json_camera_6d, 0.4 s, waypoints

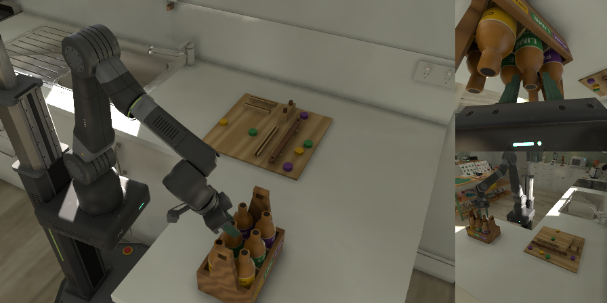R 9 192 1084, 48 55 68, -31 -62 72, 40. Camera 1924, 0 -76 -65
{"arm": {"position": [0.009, 0.192, 1.084], "rotation": [-0.822, 0.556, 0.125, -0.312, -0.622, 0.718], "gripper": 0.040}}

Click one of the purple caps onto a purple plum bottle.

{"arm": {"position": [0.014, 0.145, 1.064], "rotation": [-0.821, 0.557, 0.125, -0.312, -0.620, 0.720], "gripper": 0.052}}
